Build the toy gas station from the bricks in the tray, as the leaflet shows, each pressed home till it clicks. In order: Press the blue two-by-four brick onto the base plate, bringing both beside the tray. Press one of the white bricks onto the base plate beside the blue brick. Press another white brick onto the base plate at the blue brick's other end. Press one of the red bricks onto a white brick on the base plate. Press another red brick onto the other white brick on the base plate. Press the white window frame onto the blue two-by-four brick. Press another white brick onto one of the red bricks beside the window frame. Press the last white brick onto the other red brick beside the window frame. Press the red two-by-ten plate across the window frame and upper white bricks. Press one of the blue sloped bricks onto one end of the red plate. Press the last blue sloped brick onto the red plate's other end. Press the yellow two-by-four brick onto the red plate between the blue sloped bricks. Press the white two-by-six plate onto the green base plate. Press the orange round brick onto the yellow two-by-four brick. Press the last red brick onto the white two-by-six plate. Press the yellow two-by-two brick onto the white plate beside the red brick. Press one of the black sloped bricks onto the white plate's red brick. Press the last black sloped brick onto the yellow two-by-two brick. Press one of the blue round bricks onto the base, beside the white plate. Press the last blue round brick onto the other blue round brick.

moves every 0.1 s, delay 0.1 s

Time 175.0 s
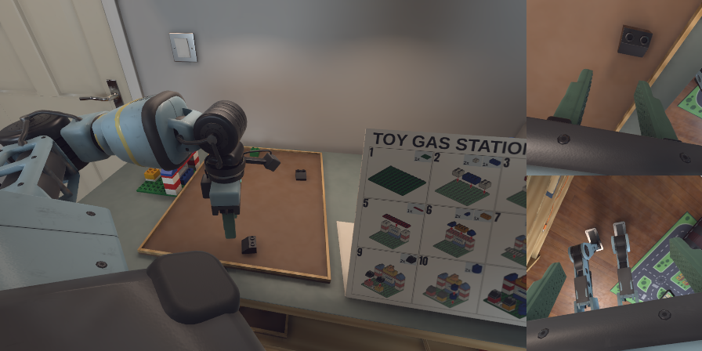C535 R559565234499600500560500420110e603523172 L485591336500600500507500400045e413554348 E553534

L514501495
hold
hold
hold
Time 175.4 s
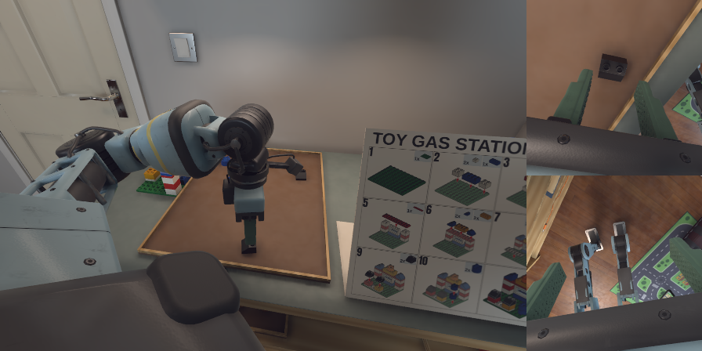C535 R559565234499600500560501420110e603523172 L491591334500600500507500400045e418557349 E553534

hold
L498510501
L497519501500499500500
L497522501
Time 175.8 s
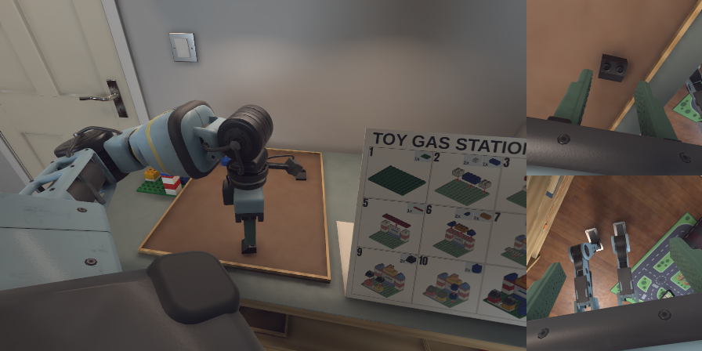C535 R559565234499600500560501420110e603523172 L490594335500600500508500400045e416557349 E553534

L499519500
L500512500
L500506500
hold
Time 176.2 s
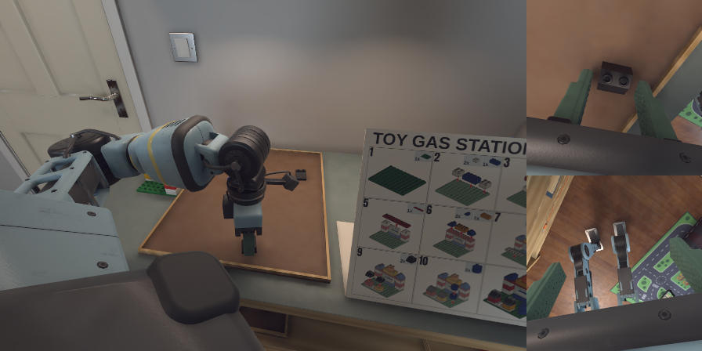C535 R559565234499600500560501420110e603523172 L490600335500600500508500400045e415557348 E553534

hold
L500500500500500500460
L500500500500500500460
L500500500500500500460
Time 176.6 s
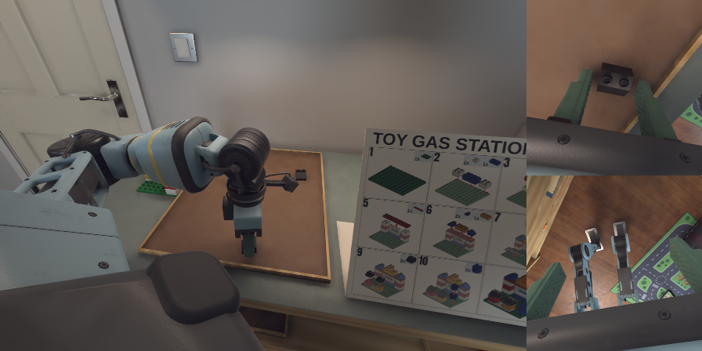C535 R559565234499600500560501420110e603523172 L490601335500600500508500400031e415557348 E553534

L500500500500500500469
hold
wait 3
L497489501
L491479502
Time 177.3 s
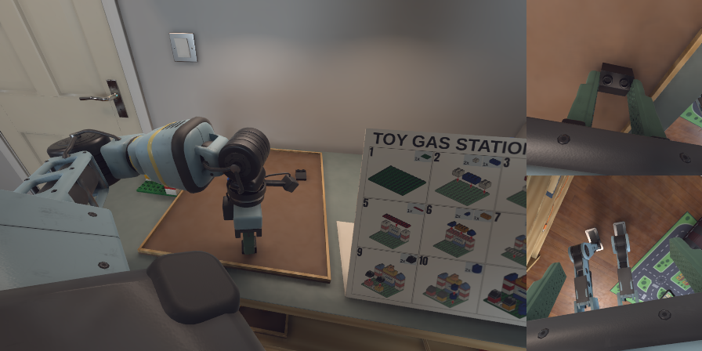C535 R559565234499600500560501420110e603523172 L489599335500600500508500400030e415557348 E553534

L474481506500501500500
L457488509500502500500
L447492511500503500500e443439459
L444495511500503499500e447442448
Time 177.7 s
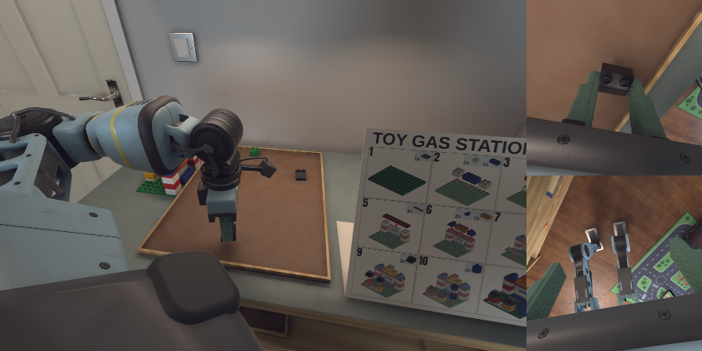C535 R559565234499600500560501420110e603523172 L474593338500600500505501400030e397538337 E553534

L443496512499503499500
L442496514500503500500
L443496518500503500500
L445497521500504500500e479485456
